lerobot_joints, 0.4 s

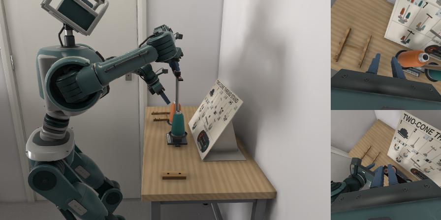R joints 112 4 -91 84 90 -67 -137, 490 140 339, 42 37 -83, 66 -75 -1, 12. L joints 64 60 -70 127 -132 80 65, 471 228 153, 56 0 -83, 0 -100 0, 32. Torso joints 354. Base. Camera 126 -1149 594, 22 92 -33, 97 -23 1
{"right_j1.pos": 112.3, "right_j2.pos": 3.9, "right_j3.pos": -90.5, "right_j4.pos": 84.0, "right_j5.pos": 89.7, "right_j6.pos": -67.1, "right_j7.pos": -136.6, "right_grip.pos": 11, "left_j1.pos": 64.5, "left_j2.pos": 60.2, "left_j3.pos": -70.2, "left_j4.pos": 127.0, "left_j5.pos": -132.1, "left_j6.pos": 80.3, "left_j7.pos": 65.4, "left_grip.pos": 29, "t1.pos": 353.7, "forward.pos": 0.0, "left.pos": 0.0, "turn_left.pos": 0.0}

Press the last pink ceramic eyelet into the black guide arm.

{"right_j1.pos": 112.9, "right_j2.pos": 2.5, "right_j3.pos": -91.0, "right_j4.pos": 82.1, "right_j5.pos": 90.0, "right_j6.pos": -69.1, "right_j7.pos": -134.7, "right_grip.pos": 0, "left_j1.pos": 64.6, "left_j2.pos": 60.2, "left_j3.pos": -70.1, "left_j4.pos": 127.0, "left_j5.pos": -132.0, "left_j6.pos": 80.3, "left_j7.pos": 65.3, "left_grip.pos": 29, "t1.pos": 353.5, "forward.pos": 0.0, "left.pos": 0.1, "turn_left.pos": 0.0}
